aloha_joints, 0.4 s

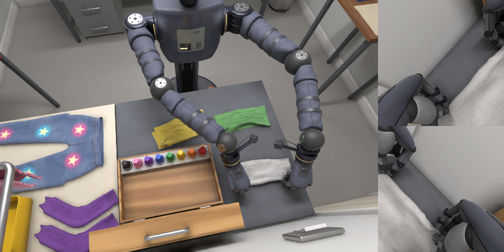R joints 88 -10 -88 32 63 -50 35, 753 100 24, 13 4 -99, 95 28 14, 0, tips 18 39 122, 23 57 124, 3 46 124, -10 43 56, -22 42 51. L joints 93 32 -99 46 97 -49 1, 763 289 18, 0 0 -100, -97 23 0, 0, tips 16 -43 125, 24 -49 125, 7 -47 126, -10 -40 65, -21 -39 58. Torso joints 518. Base. Camera 855 -103 863, -41 5 -91, 14 99 -1
[1.623, 0.558, -1.730, 0.807, 1.689, -0.861, 0.010, 0.00, 0.016, -0.043, 0.125, 0.024, -0.049, 0.125, 0.007, -0.047, 0.126, -0.010, -0.040, 0.065, -0.021, -0.039, 0.058, 1.532, -0.178, -1.538, 0.566, 1.099, -0.874, 0.608, 0.00, 0.018, 0.039, 0.122, 0.023, 0.057, 0.124, 0.003, 0.046, 0.124, -0.010, 0.043, 0.056, -0.022, 0.042, 0.051, 0.518, 0.000, 0.000, 0.000]

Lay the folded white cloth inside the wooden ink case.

[1.632, 0.559, -1.736, 0.815, 1.677, -0.863, 0.041, 0.00, 0.016, -0.049, 0.121, 0.023, -0.050, 0.125, 0.006, -0.048, 0.123, -0.010, -0.040, 0.062, -0.020, -0.039, 0.055, 1.532, -0.178, -1.537, 0.565, 1.099, -0.873, 0.608, 0.00, 0.018, 0.053, 0.117, 0.022, 0.052, 0.122, 0.005, 0.038, 0.119, -0.010, 0.043, 0.055, -0.021, 0.041, 0.051, 0.517, 0.000, 0.000, 0.000]
